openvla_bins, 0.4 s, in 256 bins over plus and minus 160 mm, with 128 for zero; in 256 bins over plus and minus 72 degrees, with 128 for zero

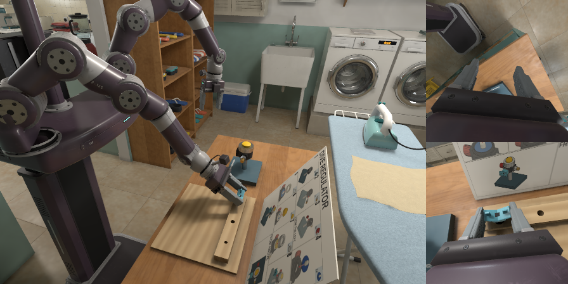R 92 180 850, 76 64 9, -31 49 -82, 50. L -13 -163 1151, -12 88 46, 90 -10 43, 72. Base. Camera 1453, 1 -86 -52

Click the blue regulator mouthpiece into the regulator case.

128 113 118 128 128 128 110 128 128 128 128 128 128 196 128 128 128
